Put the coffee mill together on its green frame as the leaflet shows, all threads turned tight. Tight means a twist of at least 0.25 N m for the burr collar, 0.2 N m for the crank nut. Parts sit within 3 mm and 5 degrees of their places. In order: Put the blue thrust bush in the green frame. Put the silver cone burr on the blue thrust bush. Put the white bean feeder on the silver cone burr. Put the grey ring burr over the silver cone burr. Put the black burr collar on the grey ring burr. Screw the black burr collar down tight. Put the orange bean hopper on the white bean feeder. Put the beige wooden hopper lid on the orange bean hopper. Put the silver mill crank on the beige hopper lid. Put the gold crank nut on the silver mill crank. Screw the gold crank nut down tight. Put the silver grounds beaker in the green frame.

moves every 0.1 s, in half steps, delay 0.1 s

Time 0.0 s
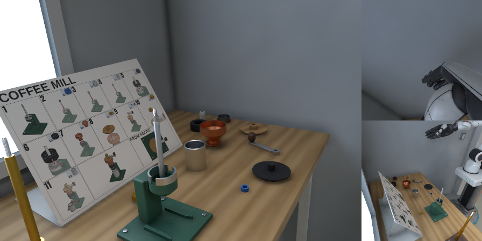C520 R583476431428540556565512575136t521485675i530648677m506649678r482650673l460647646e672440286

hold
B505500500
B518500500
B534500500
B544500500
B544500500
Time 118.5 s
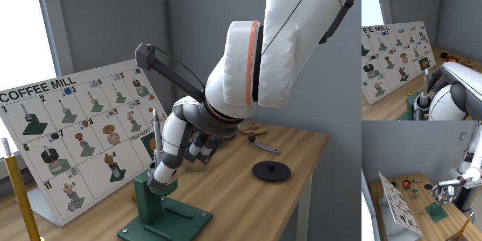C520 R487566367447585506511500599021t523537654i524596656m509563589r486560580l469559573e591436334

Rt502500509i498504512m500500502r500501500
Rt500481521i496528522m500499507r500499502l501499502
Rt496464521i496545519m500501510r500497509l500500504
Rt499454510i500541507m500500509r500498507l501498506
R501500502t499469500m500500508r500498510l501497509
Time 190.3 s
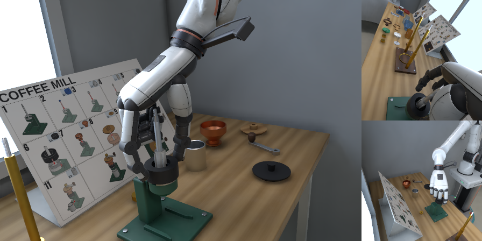C520 R490560367503600492408500461032t499531677i543606678m509563600r486558589l469558579e594437352

Rt504512500i497490499
Rt507511500i494490499
Rt508507500i495494499
Rt509506500i495496499
Rt511504500i493498499
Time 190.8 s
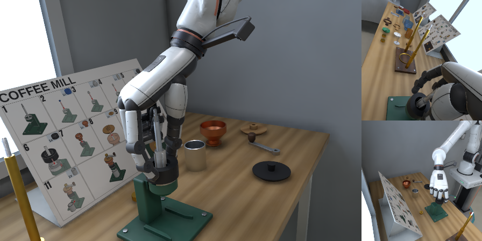C520 R490560367503600492408500461016t494541677i547595678m509563600r486558589l469558579e594437352

Rt514503500i491499499
Rt516503500i488500499
Rt518504499i487499499
Rt519505499i487497499
Rt518507499i488495499
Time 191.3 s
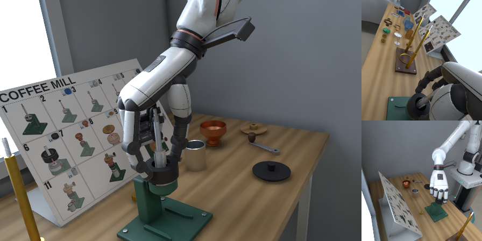C520 R490560367503600492408500460027t504534677i535603678m509562600r486558589l469558579e594437352

Rt517508499i491494499
Rt510507499i494494499
Rt507502499i497499499
Rt506496500i498505500
Rt505496500i499505500
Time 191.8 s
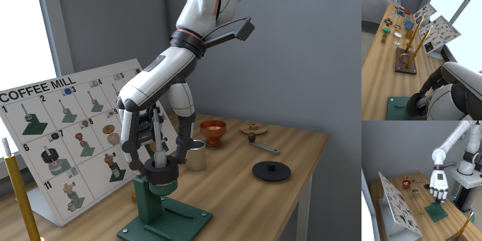C520 R490560367503600492408500460033t516530676i522607678m509562600r486558589l469558579e593437352

hold
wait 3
Rt500499500i500499500m500500502r500500501
Rt500497500i500498500m500499505r500500503l500500502
Rm500499505
Rt500504500i500497500m500500504r500499504l501498505
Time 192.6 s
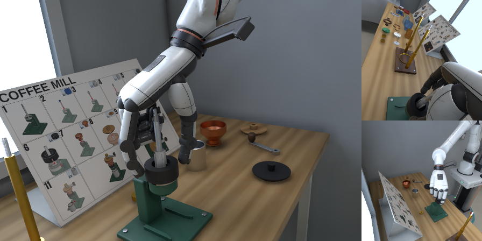C520 R490560367503600492408500461039t521526676i521611678m509562602r486558590l469558580e594437352

Rt500506500i500495500
hold
Rt500505500i500501500
Rt500501500i500498500
Rt501514498i502484498m500500497r499500498l500500498
Rt502528493i503470493m500499495r500500496l500500496
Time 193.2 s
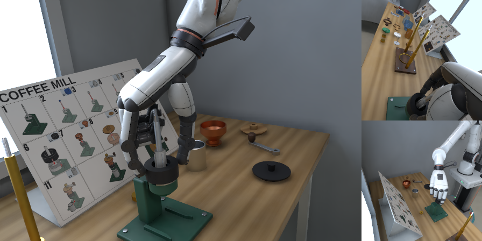C520 R490560367503600492408500461033t521530677i521608678m509562605r486557594l470556585e594437352

Rt503536490i504463490r500500496l501500496
R504498500500502500500m500500495r500500496l501501496
R504498500500506500500t503537489i505463490m500500495r500500496l501501496
R504498500500512500500r500501496
R504498500501514502500m500500496r500501496l500501497
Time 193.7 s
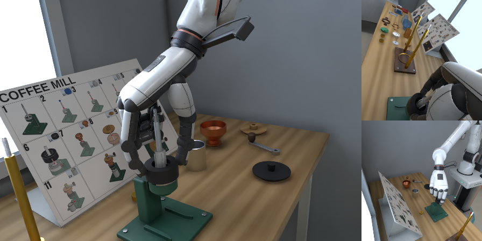C520 R490560367503600492407500463030t520532676i521606678m509562598r486557587l470557578e594437352

R504498500501514502500t505536489m500500496r500501496l500501497
R503498501503514501500
R503498501502514499500t507536490m500500496r499501497l500501497
R503498501500512500500
R503498501500500500500t510536490m500501497r499502498l500501498
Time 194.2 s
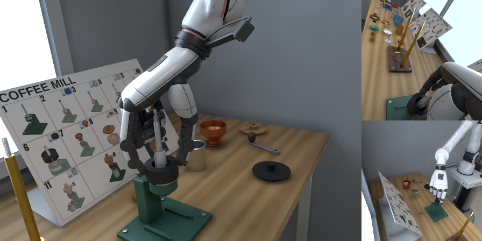C520 R490560367503600491403500475030t517532676i522606678m509562592r486558582l469558574e596435350

hold
Rm500502498r500502499
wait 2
Rt510535490i504465491r500501499
Rt505517497i501483497
Rt499500500i499500500r500499500
Rt499499500i499501500r500499500
Rt500499500i499501500
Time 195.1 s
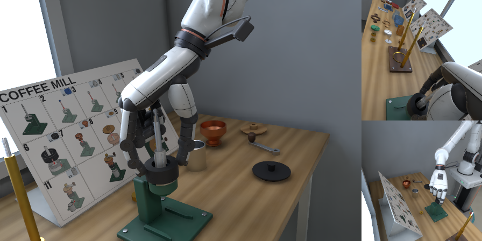C520 R490560367503600492404500473033t518531676i522606678m509564590r486561580l469559572e596436350

Rt501498500i500501500
Rt501497500i500502500
Rt502488500i500509500m500501505r500499502l500499502
Rt503489500i500510500m500498511r500498509l501497508
Rt503493500i500505500m500498509r499500507l500498506
Ri500499500m500499513r500499504
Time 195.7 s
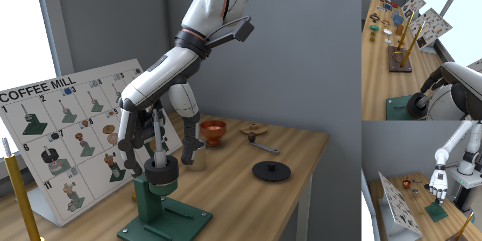C520 R490560367503600492404500474048t519520676i522616678m509564595r486558583l469557575e596436350

Ri500496500m500499512r500500503l501498504
Ri499497500m500501511
Rm500501506r500500503l501499504
Rm500500504r500500503
Ri500501500m500500503l500501502
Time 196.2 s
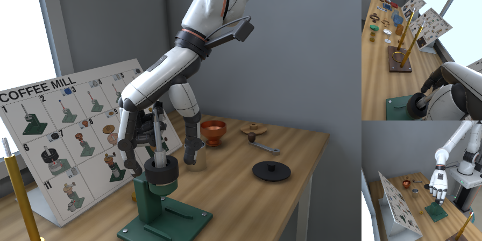C520 R490560367503600492404500474049t521518676i521614678m509562612r486558590l470555583e596436350

R501498502496500500500t500497500i500503500m500499500r500499502
R500496506490500497500m500500498r500499502
R498492516481500495500t500498500m500500493
R496488527472500494500m500500493
R489484545467500491500m500500495
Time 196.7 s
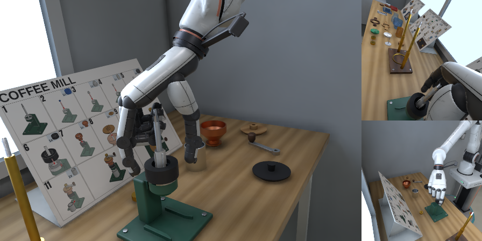C520 R489559368505599484404500473052t521516676i521617678m509562611r486557594l469555585e594437353

R484478560464500490500
R495480571467508491500t500494500i500506500m500500499
R512490577472520494500t500491500i500509500
R529500575479528495500
R538508571486534497500
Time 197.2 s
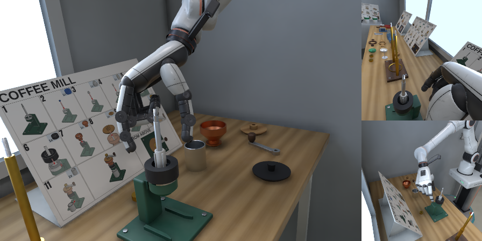C520 R488555383509589455402500480060t521511676i521623678m509562606r486557594l469555585e585446368

R540512566489536500500
R542514565492536501500
R544514564494536500500
R544514564494536500500
R542512563492536501500
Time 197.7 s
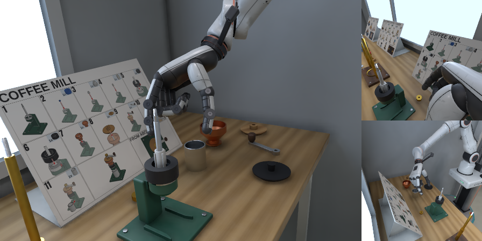C520 R498558401492583445401500514065t521507676i521626678m509562606r486557594l469555585e593445374

R542512563493536503500
R543514561494536502500
R543514561494536502500
R543514563495536504500
R543514563493536505500
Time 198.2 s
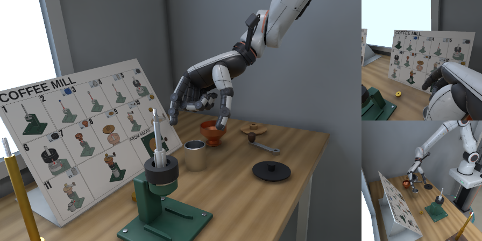C520 R509561419470578445412500547065t521507676i521626678m509562606r486557594l469555585e601444378

R542514559493536505500
R542514559495536504500
R542512559496536506500
R542512559496536506500
R542514559496538506500
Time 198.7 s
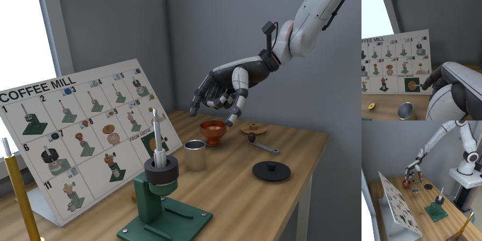C520 R519565437448572454433500574065t521507676i521626678m509562606r486557594l469555585e606444382

R540514560496538506500
R539514556497536508500
R535512553498534507500
R530510544500528504500
R520506529499520503500
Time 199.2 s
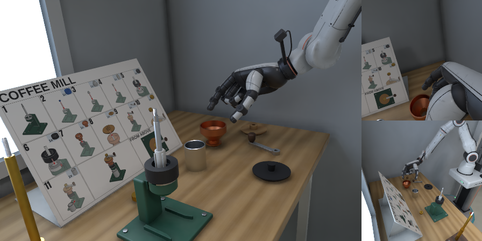C520 R530569454430566471462500593065t521507676i521626678m509562606r486557594l469555585e610446385

R510504515501512502500
R504500505
hold
hold
hold
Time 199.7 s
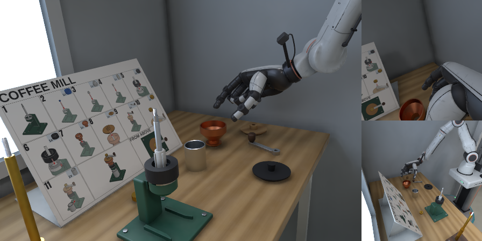C520 R533570459427565478471500596065t521507676i521626678m509562606r486557594l469555585e611446386

hold
hold
R499498496
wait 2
R499498498
R485506495
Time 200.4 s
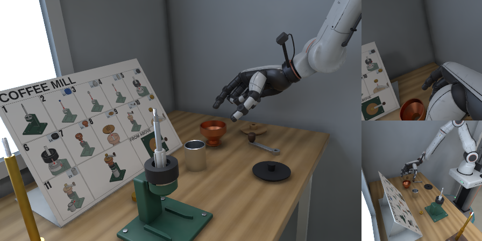C520 R532570459427565478471500596065t521507676i521626678m509562606r486557594l469555585e611446386

R470516490
R461528487
R463532488498502501500
R477532492
R492528497
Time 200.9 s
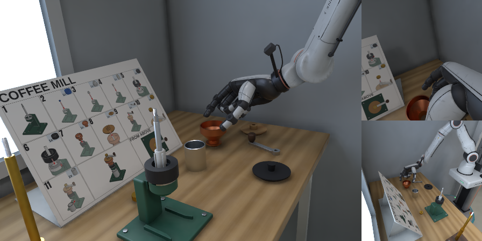C520 R524576457427564478471501596065t521507676i521626678m509562606r486557594l469555585e605450389

R499516498
hold
hold
Rt500505500i500498500
Rt500507500i500495500
Rt500507500
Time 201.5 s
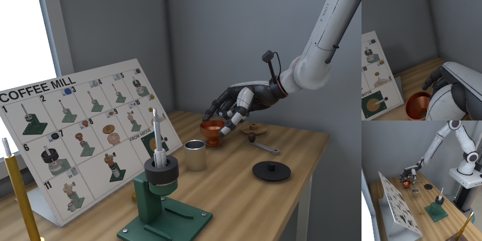C520 R523580456427564478472500596064t521508676i521625678m509562606r486557594l469555585e604452391

Rt500505500i500495500
Rt500504500i500495500
Rt500504500i500495500
Rt500504500i500495500
Rt500504500i500495500
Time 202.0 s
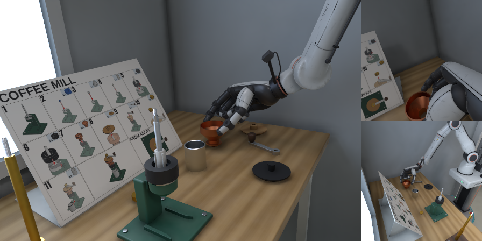C520 R523580456427564478472501596051t521517676i521617678m509562606r486557594l469555585e604452391

Rt500502500i500497500
Rt501509500i501491500m500500497r500500497l501500498
Rt501516499i502485499m500499495r500500496l501501496
Rt501518498i502483498r500500496
Rt501519498i502481498m500500495r500500496l501501496
Ri501481498m500500495r500500496l501501497
